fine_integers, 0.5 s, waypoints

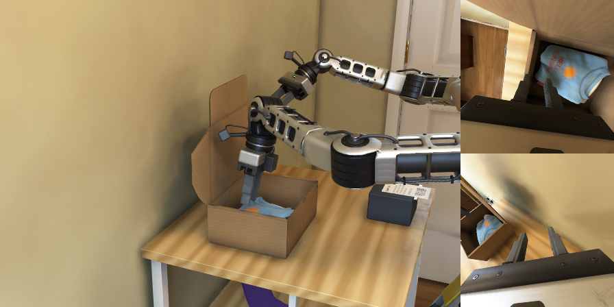R 603 -369 226, 64 52 -57, 63 -78 0, 41. L 578 73 125, 16 9 -98, -18 -98 -12, 29. Base. Camera 337 1217 652, 23 -91 -34, -97 -24 0
60283,-36909,22642,-23936,-8455,-12478,4124,57803,7315,12457,-30131,2910,-2309,2891,0,0,0

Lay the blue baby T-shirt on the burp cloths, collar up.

60279,-36865,22680,-23927,-8458,-12480,4124,56947,6576,8092,-28431,2668,-477,2884,10,-1,-5
